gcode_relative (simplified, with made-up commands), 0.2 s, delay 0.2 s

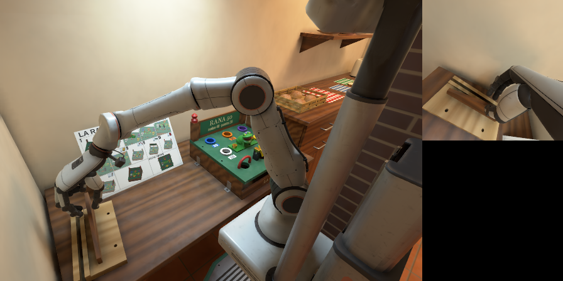R 462 521 142, -1 1 -100, 14 99 1, 24, tips 21 44 176, 34 89 178, 9 89 177, -14 57 94, -31 55 84. Base. Camera -142 527 705, 64 -56 -52, -63 -77 5

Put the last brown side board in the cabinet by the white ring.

G91 G1 X0.2 Y-0.8 Z-14.3 A0.0 B0.0 C0.0 S23.7
